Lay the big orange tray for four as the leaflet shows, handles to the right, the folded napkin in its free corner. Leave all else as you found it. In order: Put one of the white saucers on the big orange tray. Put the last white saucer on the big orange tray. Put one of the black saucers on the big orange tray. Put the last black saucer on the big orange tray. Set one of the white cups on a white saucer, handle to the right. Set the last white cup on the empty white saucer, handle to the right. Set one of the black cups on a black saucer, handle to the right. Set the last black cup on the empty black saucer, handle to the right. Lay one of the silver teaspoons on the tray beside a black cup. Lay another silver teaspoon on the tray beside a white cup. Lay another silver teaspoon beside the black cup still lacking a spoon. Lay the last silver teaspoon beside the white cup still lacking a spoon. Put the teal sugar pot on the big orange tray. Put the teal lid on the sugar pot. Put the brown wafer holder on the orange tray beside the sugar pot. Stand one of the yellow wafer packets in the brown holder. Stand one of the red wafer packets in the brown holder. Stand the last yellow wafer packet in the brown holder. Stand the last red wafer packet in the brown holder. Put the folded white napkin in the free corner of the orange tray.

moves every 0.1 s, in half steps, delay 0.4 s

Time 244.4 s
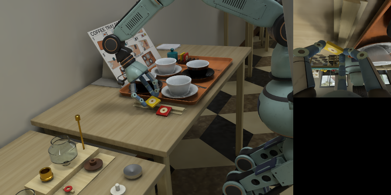C525 R492626520552583478571472564034t500445647i509506647m491505647e532528527

R502476504497500504500
R504452513491502509500
R519442542478504518500
R533442571461506526500
R542456589454510534500
R546474598453514541500
R547490600460516546500
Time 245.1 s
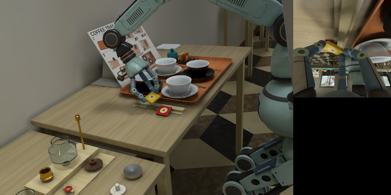C525 R492622520550583477572475565034t500445647i509506647m491505647e535523529

R547498600468518549500
R548500597479520553500
R550500596489524555500
R550500596499524556500
R549500594510524556500
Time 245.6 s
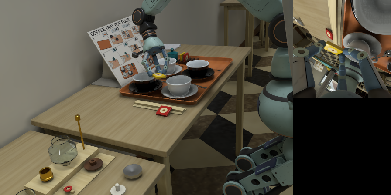C525 R502611543515579440578527556034t500445647i509506647m491505647e553509548

R547500591520524550500
R547500591527524547500
R545500591536522542500
R542500591543520537500
R542500589548518530500
